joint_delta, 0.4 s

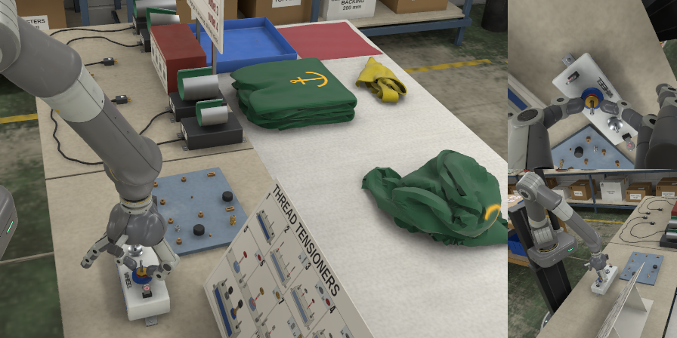R joints 24 28 46 136 -50 36 -112, 407 115 936, 0 0 -100, -93 36 0, 24, tips 0 -25 158, 30 112 166, 0 22 159, -30 112 166. Torso joints 820. Base. Camera 604 -798 1872, 2 81 -59, 100 1 5

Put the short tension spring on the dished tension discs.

R511490516499514512485503t500500500i500512491m500500501r500512490 B500500500
